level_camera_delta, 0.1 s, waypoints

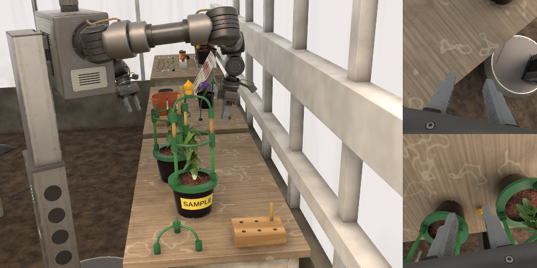R 69 504 1580, -19 98 4, 9 6 -99, 36. L -345 585 2030, 34 87 -37, -73 0 -68, 40. Base. Camera 805, -1 34 94, 100 4 0

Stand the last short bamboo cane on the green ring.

R538538438501476494500 L499498500500500500500
